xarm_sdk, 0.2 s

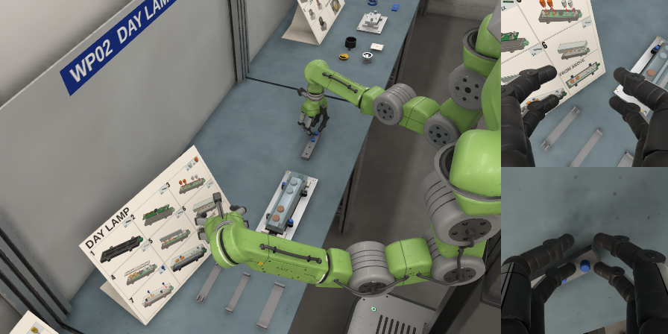R 539 -412 33, 0 0 -100, -50 -87 0, 20, tips 18 -18 147, 18 18 147, -18 18 146, -18 -18 147. L 587 217 240, 48 -59 -65, -77 -63 0, 60, tips 18 38 147, 18 -38 147, -18 -38 146, -18 38 146. Base. Camera 196 787 1172, 31 -60 -74, -91 -41 -5
right.set_servo_cartesian([538.9, -411.5, 32.9, -180.0, 0.1, -29.8])
right.set_gripper_position(133)
right.move_thumb(18.4, -18.0, 146.5)
right.move_index(18.4, 17.7, 146.9)
right.move_middle(-18.4, 18.2, 146.4)
right.move_ring(-18.4, -18.4, 146.9)
left.set_servo_cartesian([586.9, 217.4, 240.0, -180.0, -49.8, -50.7])
left.set_gripper_position(401)
left.move_thumb(18.4, 37.9, 146.6)
left.move_index(18.4, -37.7, 146.9)
left.move_middle(-18.4, -38.0, 146.5)
left.move_ring(-18.4, 37.9, 146.5)
base.move(0.0, 0.0, 0.0)

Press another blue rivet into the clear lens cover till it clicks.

right.set_servo_cartesian([538.7, -412.0, 30.7, -180.0, 0.0, -29.8])
right.set_gripper_position(67)
right.move_thumb(18.4, -12.9, 146.5)
right.move_index(18.4, 11.9, 146.9)
right.move_middle(-18.4, 14.1, 146.4)
right.move_ring(-18.4, -12.5, 146.9)
left.set_servo_cartesian([586.7, 217.5, 240.0, -180.0, -49.8, -50.7])
left.set_gripper_position(405)
left.move_thumb(18.4, 38.4, 146.6)
left.move_index(18.4, -37.4, 146.9)
left.move_middle(-18.4, -38.3, 146.5)
left.move_ring(-18.4, 37.6, 146.5)
base.move(-0.1, 0.1, 0.0)
